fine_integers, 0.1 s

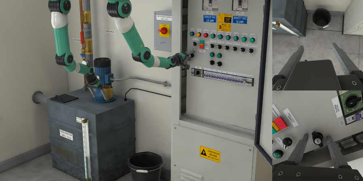R 597 -335 1207, 99 -14 0, 7 50 -87, 52. L 330 200 925, 48 0 -88, 0 -100 0, 80. Base. Camera -1731 -1364 1769, 81 50 -30, 52 -85 -2
59675,-33503,120658,-7217,14826,-9216,5200,32972,19968,92464,-30426,-11,-7799,8000,0,0,0

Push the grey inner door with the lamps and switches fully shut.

60199,-33613,120582,-7115,14907,-9295,5200,32948,19972,92458,-30432,-9,-7784,8000,-17,2,-1
